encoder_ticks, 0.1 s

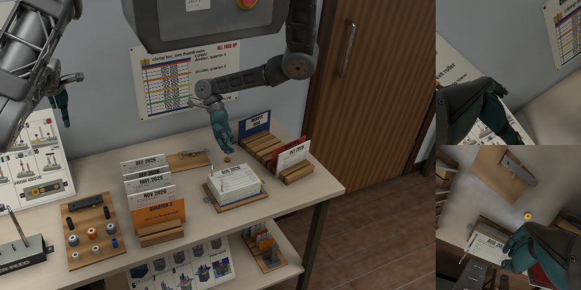R joints 3 19 -50 77 39 -102 45, 133 -134 126, -98 -3 -19, 19 -17 -97, 13, tips 15 33 125, 24 61 126, 6 61 125, -10 40 65. L joints -54 35 13 134 18 -45 22, 284 348 295, 0 0 -100, -100 0 0, 96, tips 15 12 123, 21 -106 124, 4 -106 125, -13 -107 122. Torso joints 681. Base. Camera -777 295 915, 73 -31 -61, -39 -92 0
2082,2264,1485,2924,2487,888,2561,13,15,33,125,24,61,126,6,61,125,-10,40,65,1436,2441,2199,3577,2256,1534,2295,96,15,12,123,21,-106,124,4,-106,125,-13,-107,122,681,0,0,2048

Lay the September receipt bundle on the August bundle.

2035,2327,1483,3096,2433,908,2626,13,15,33,125,24,61,126,6,61,125,-10,40,66,1436,2441,2199,3577,2254,1534,2295,96,15,12,123,21,-106,124,4,-106,125,-13,-107,122,681,0,0,2048
